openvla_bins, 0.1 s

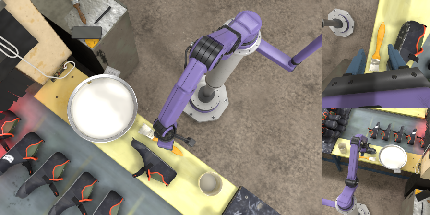R 36 124 979, 14 31 94, -23 94 -27, 56. Camera 1108, -1 -23 -97

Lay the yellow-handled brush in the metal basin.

117 127 141 126 144 139 143
